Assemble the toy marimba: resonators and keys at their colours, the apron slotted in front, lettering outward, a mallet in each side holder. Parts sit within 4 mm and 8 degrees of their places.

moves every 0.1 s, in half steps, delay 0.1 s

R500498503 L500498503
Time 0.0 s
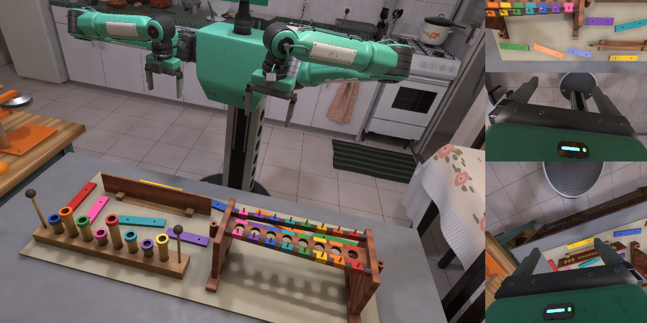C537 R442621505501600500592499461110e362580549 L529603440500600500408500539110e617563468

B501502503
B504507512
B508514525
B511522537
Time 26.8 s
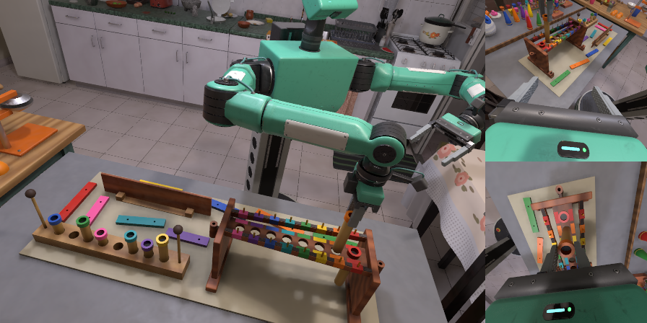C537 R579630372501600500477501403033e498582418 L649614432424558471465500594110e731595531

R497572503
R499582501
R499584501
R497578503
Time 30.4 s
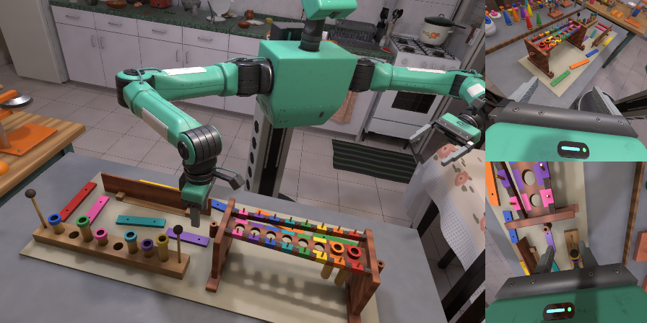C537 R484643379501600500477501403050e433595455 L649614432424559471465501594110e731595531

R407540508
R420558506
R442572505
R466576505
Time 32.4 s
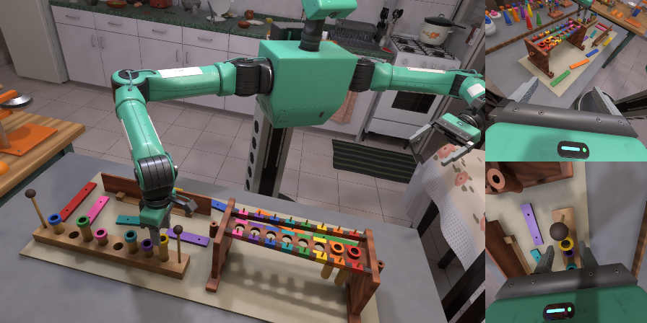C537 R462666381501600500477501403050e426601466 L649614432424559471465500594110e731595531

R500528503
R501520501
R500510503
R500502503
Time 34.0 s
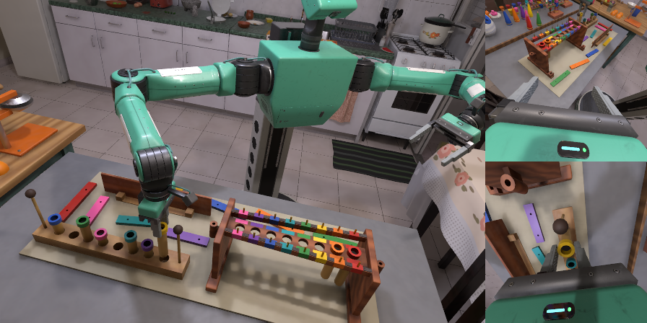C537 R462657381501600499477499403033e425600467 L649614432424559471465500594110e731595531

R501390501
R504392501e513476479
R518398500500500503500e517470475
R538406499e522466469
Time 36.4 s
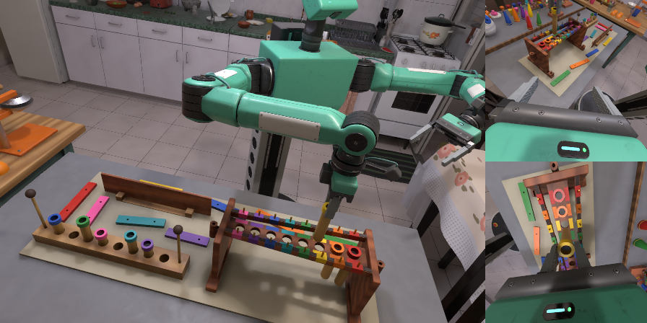C537 R566627375500600500477500403033e486582421 L649614432424559471465500594110e731595531

R499514501
hold
hold
hold
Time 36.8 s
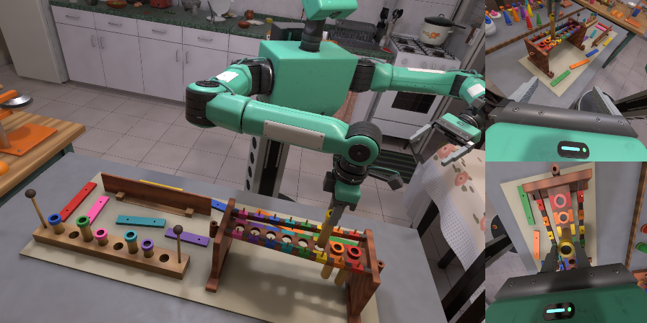C537 R568631375501600500477500403033e487584420 L649614432424559471465501594110e731595531

hold
hold
R496500502
hold
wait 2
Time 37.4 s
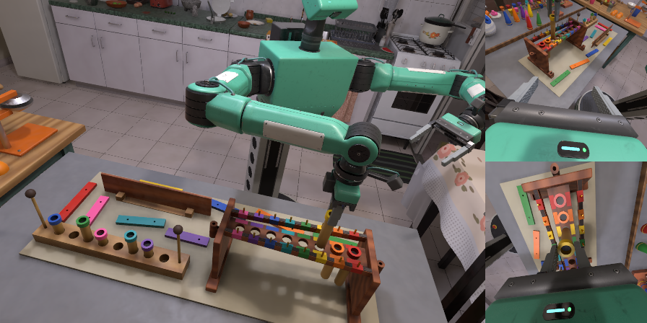C537 R568632375501600500477500403033e487584420 L649614432424559471465500594110e731595531

R497504503
R497514503
R497530503
R497546503e500516497
R499562501
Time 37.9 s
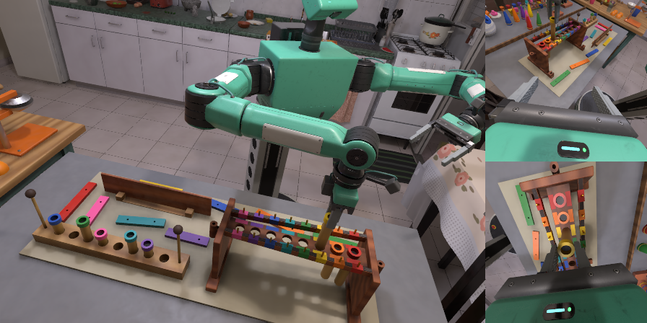C537 R568636375501600500477500403033e486586420 L649614432424559471465500594110e731595531

R499574501
R499576501
R499568501
R497550503
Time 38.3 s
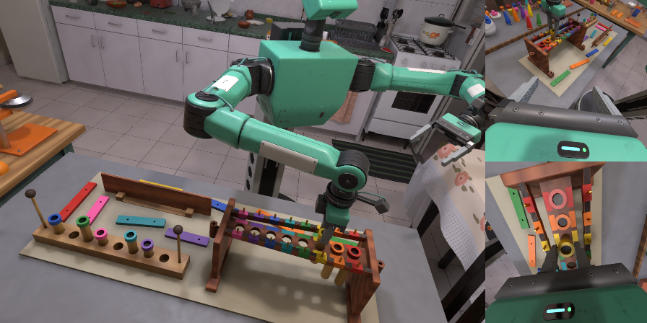C537 R568651375500600500477500403033e486592419 L649614432424559471465500594110e731595531

R497530503
R497512503
hold
hold
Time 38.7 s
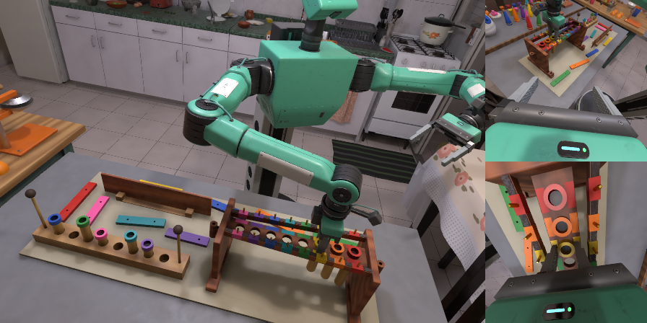C537 R568659375500600500477500403033e486596419 L649614432424559471465500594110e731595531

R499498501499500499510
R499498501499500499505
hold
hold
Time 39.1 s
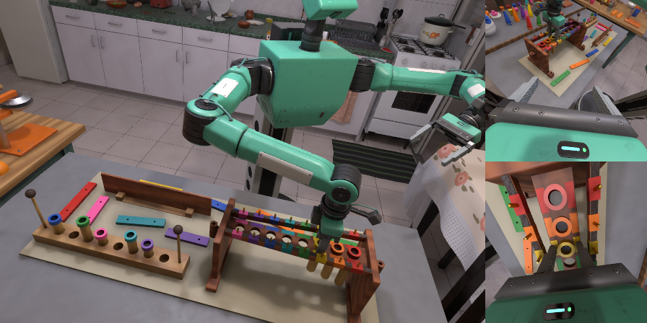C537 R568659375501600499477499403037e486596419 L649614432424559471465500594110e731595531

R499494501
R499478501
R496460502
R478446504
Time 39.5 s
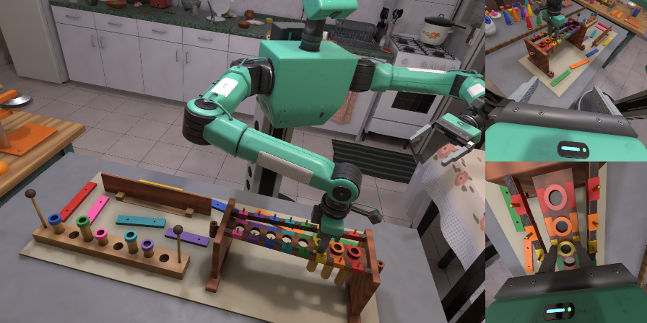C537 R568657375501600499477499403038e486595419 L649614432424559471465500594110e731595531

R456442507501500501512
R430450510
R406466512e427486531
R395478513e417492539
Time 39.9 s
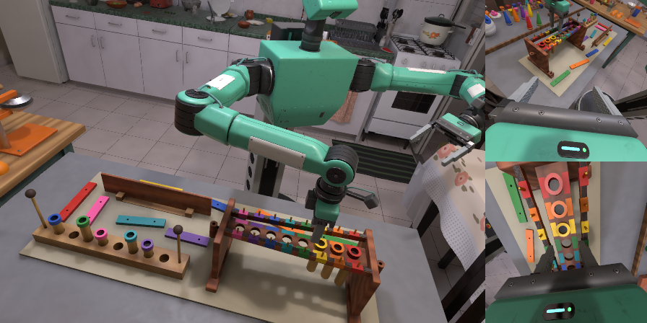C537 R559646376501600500477500403050e478591422 L649614432424558471465500594110e731595531

R393486515e420500541
R395492513
R395496513
R395500513
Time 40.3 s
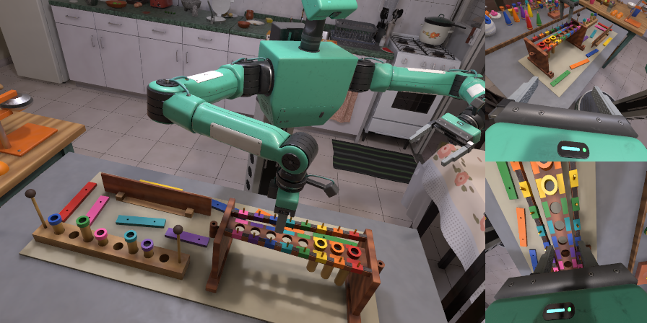C537 R536643379501600500477500403050e459590432 L649614432424559471465501594110e731595531

R395502516
R395504516
R395506513
R396506514e448510555
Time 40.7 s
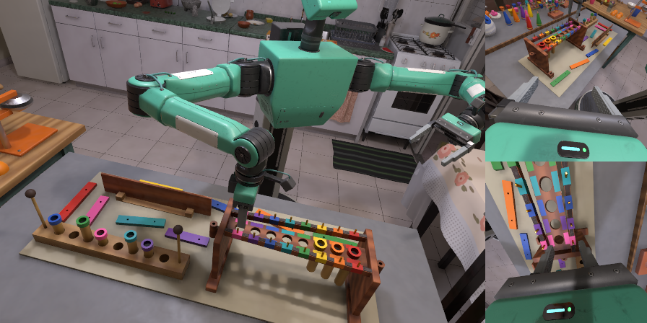C537 R512644382501600500477500403050e443594444 L649614432424559471465501594110e731595531

R396508514e452508557
R396508514e458512553
R396508514e461512556
R397510513
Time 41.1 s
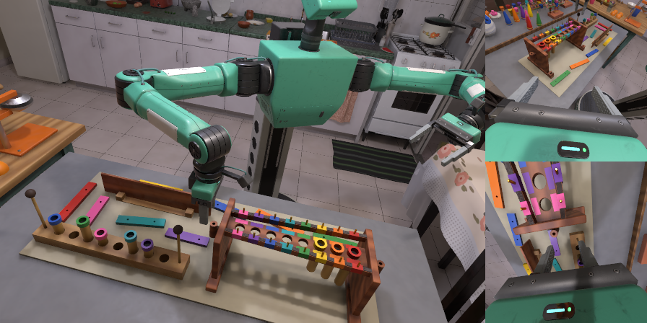C537 R489646384501600500477500403050e431596457 L649614432424559471465500594110e731595531

R397510513
R396510514
R396510514
R396510514
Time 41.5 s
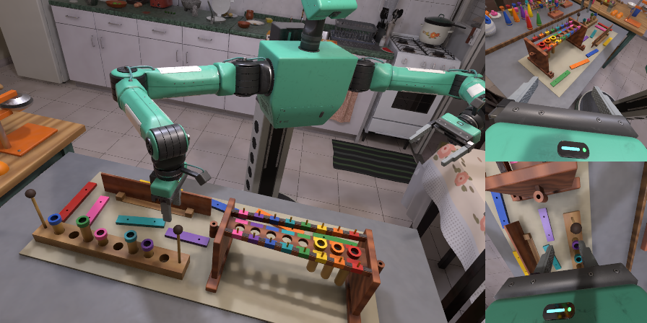C537 R466649387501600500477500403050e424600470 L649614432424559471465501594110e731595531

R397512513
R397514513
R399516514
R399518514
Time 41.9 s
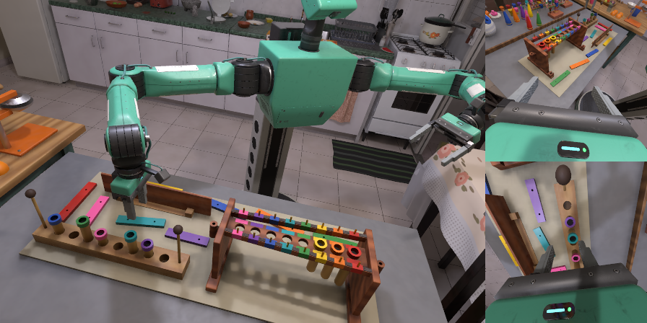C537 R443652390501600500477500403050e419602480 L649614432424559471465501594110e731595531

R399518514
R399522514
R403528513
R413536513
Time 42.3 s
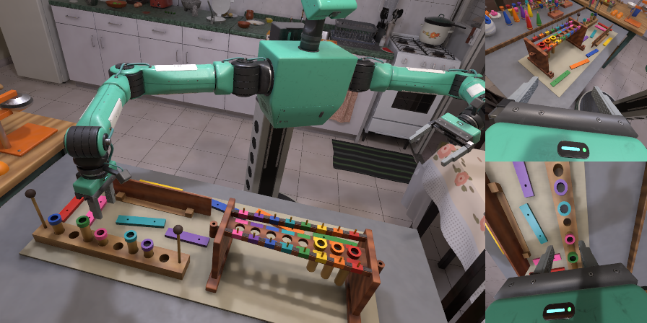C537 R420657393501600500477500403050e417603486 L649614432424559471465501594110e731595531

R428540511
R454536507
R480526504
R496512504
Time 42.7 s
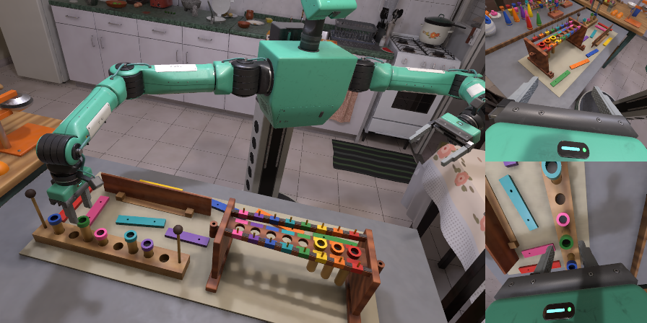C537 R404665395501600500477500403050e417603487 L649614432424559471465501594110e731595531

R500502503
hold
R501496501
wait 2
R504496501
